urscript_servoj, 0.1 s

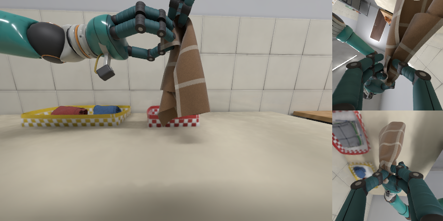R joints 143 68 -76 108 122 -79 -104, 443 -41 1070, 10 35 -93, -100 3 -9, 0, tips 0 -6 144, 12 6 146, -12 6 145. L joints 96 76 -69 120 12 29 6, 430 -18 1025, -9 -100 3, 93 -10 -36, 18, tips 0 18 145, 12 -16 147, -12 -17 146. Torso joints 357. Base. Head -3 12. Camera 185 -5 932, 98 -5 -21, -5 -100 0
servoj([2.4963, 1.1799, -1.3264, 1.8888, 2.1251, -1.3844, -1.8100]) # right
rq_move(255) # right
set_thumb([0.000, -0.006, 0.144]) # right
set_index([0.012, 0.006, 0.146]) # right
set_middle([-0.012, 0.006, 0.145]) # right
servoj([1.6757, 1.3204, -1.1963, 2.0944, 0.2032, 0.5096, 0.1020]) # left
rq_move(219) # left
set_thumb([0.000, 0.018, 0.145]) # left
set_index([0.012, -0.016, 0.147]) # left
set_middle([-0.012, -0.017, 0.146]) # left
set_torso([0.357])
set_base([0.000, 0.000, 0.0000])
set_head([-0.0505, 0.2103])

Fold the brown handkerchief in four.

set_thumb([0.000, 0.001, 0.140]) # right
set_index([0.012, -0.001, 0.142]) # right
set_middle([-0.012, -0.001, 0.142]) # right
rq_move(234) # left
set_thumb([0.000, 0.014, 0.145]) # left
set_index([0.012, -0.011, 0.147]) # left
set_middle([-0.012, -0.013, 0.146]) # left
